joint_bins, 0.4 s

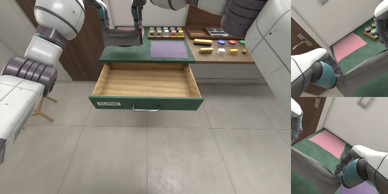R joints 136 8 -98 54 -106 66 -128, 1022 63 955, -1 0 -100, 100 -1 -1, 0, tips 22 56 151, 33 70 154, 6 69 153. L joints 107 25 -34 65 37 -86 16, 1017 271 955, -2 0 -100, -100 1 2, 0, tips 23 -65 149, 30 -81 153, 6 -74 152. Torso joints 282. Base. Camera 253 1 1223, 62 1 -79, 2 -100 0

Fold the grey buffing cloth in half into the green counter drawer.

138 155 125 191 120 140 163 0 128 128 128 128 128 128 128 128 128 109 144 134 184 133 103 150 0 128 128 128 128 128 128 128 128 128 127 128 128 128
